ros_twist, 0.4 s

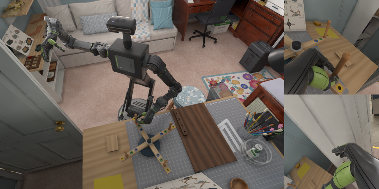R 371 -337 1386, 40 77 -49, 84 -52 -13, 96, tips 15 -12 123, 21 106 124, 4 106 125, -13 107 122, -28 104 102. L 415 234 990, 23 -78 -58, -95 -31 3, 3, tips 17 -33 125, 17 -56 126, 7 -45 62, -10 -43 56, -22 -41 51. Base. Camera 854 493 1970, -54 -26 -80, -39 92 -3

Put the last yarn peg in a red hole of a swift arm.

right_twist: {linear: {x: -0.001, y: 0.001, z: 0.000}, angular: {x: 0.00, y: 0.00, z: 0.00}}
right_gripper: {position: 0.096}
right_thumb: {thumb_x: 0.000, thumb_y: 0.000, thumb_z: 0.000}
right_index: {index_x: 0.000, index_y: 0.000, index_z: 0.000}
right_middle: {middle_x: 0.000, middle_y: 0.000, middle_z: 0.000}
right_ring: {ring_x: 0.000, ring_y: 0.000, ring_z: 0.000}
right_little: {little_x: 0.000, little_y: 0.000, little_z: 0.000}
left_twist: {linear: {x: 0.001, y: -0.004, z: -0.020}, angular: {x: 0.01, y: -0.01, z: 0.00}}
left_gripper: {position: 0.000}
left_thumb: {thumb_x: 0.000, thumb_y: 0.000, thumb_z: 0.000}
left_index: {index_x: 0.000, index_y: 0.000, index_z: 0.000}
left_middle: {middle_x: 0.000, middle_y: 0.000, middle_z: 0.000}
left_ring: {ring_x: 0.000, ring_y: 0.000, ring_z: 0.000}
left_little: {little_x: 0.000, little_y: 0.000, little_z: 0.000}
cmd_vel: {linear: {x: 0.000, y: 0.000}, angular: {z: 0.000}}
